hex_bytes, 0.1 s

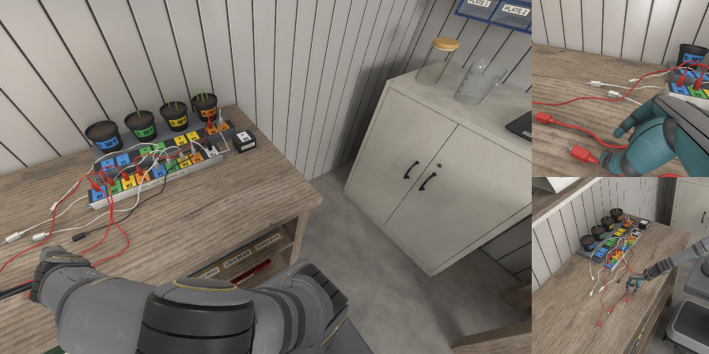R -472 522 174, -57 79 -24, -38 0 92, 13, tips 13 21 104, 13 57 105, 5 36 62. Base. Head -30 49. Camera 571, 0 75 66, 100 0 0

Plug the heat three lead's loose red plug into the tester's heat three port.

8277F087F7F78F27FAD5E800800800800800800800800800800800800800800
